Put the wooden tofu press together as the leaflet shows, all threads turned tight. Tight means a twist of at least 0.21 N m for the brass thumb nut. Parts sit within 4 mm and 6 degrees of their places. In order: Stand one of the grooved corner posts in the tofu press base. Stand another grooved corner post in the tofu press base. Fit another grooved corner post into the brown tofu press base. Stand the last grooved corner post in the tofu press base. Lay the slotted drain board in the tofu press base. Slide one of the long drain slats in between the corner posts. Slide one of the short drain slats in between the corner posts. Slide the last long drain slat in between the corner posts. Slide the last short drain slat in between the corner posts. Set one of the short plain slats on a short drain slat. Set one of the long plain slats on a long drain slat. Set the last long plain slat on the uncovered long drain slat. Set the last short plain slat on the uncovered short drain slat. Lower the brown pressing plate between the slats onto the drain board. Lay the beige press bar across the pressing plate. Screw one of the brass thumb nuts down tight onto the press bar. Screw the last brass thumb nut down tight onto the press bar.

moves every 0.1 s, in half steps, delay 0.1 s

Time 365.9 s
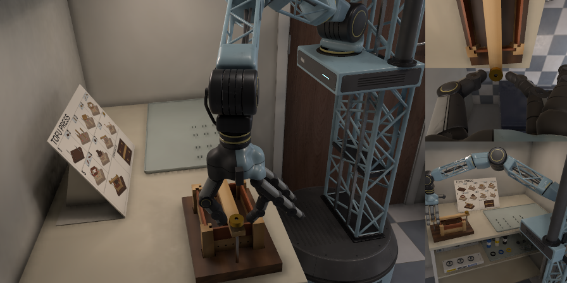C528 R506631410500600500598500522040t500468675i530624657m500531678r470625657e530528519

R500500502500414500500
R500500502500418500500e484518509
R500500500500432502500
R500500502500450500500
R502500500500474500500
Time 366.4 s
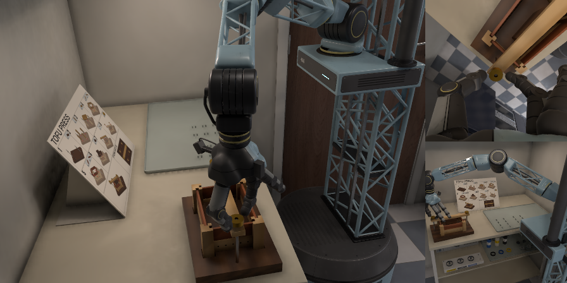C528 R506631411500600500559500581040t500468675i530624657m500531678r470625657e527532521

R500500500500492500500
hold
hold
R500500500t500501500m500498500
R502502500t500505500m500495500
Rt500508500m500491500
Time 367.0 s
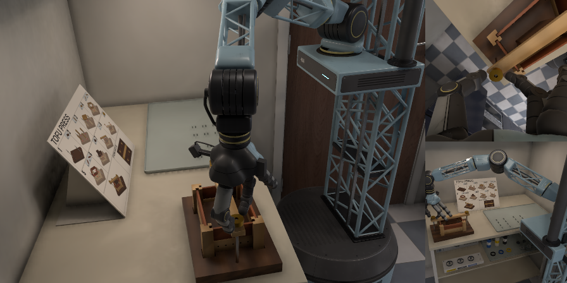C528 R506632411500600500553500585037t500469675i530624657m500529678r470625657e526532521

Rt500511500m500489500
R500500500t500502500m500496499
R500500500500502500500t500507498i500496504m500489496r500497503
R500500500500520500500t500513494i500494505m500478490r500494506
R500500500500540500500t500517493i500492506m500473488r500491508
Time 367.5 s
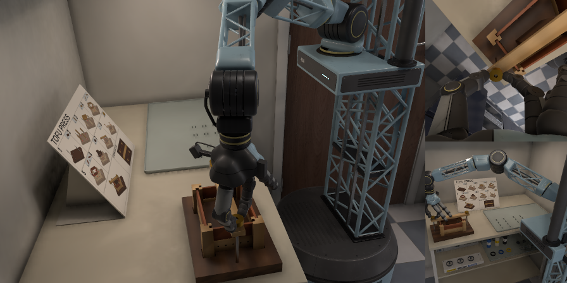C528 R506632411500600500558500582025t500475675i530621660m500522677r470622659e527532520

R500498500500562500500i500492506m500474489r500491507
R500498500500578500500t500518494i500492506m500473489r500491507e509488496
R500498500500586500500i500492505r500493505
R500498500500586500500i500492505r500493505
R502498500500586500500i500492505r500496503
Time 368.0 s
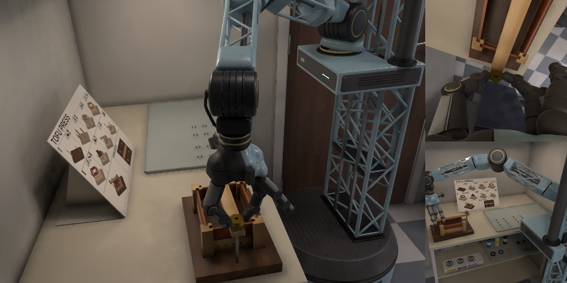C528 R506632410500600500597500526024t500476675i530609668m500522677r470610669e530529518

R502498500500586500500i500492505r500497502
R500498500500588500500i500492505r500499500
R500498500500590500500i500491504
R500498500500590500500e516488493
R500498500500590500500i500495502
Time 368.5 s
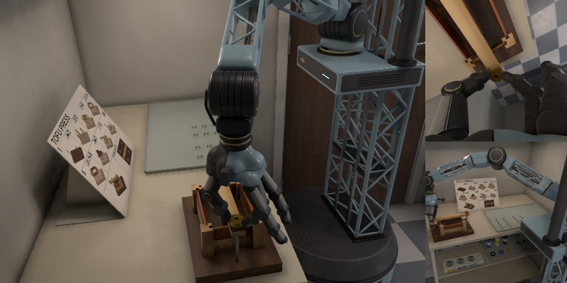C528 R506632410500600500585500447024t500475675i530597675m500522677r470602674e535525516

R500498500500590500500
R500498500500590500500
R500498500500590500500
R500498498500590500500
R500498500500590500500
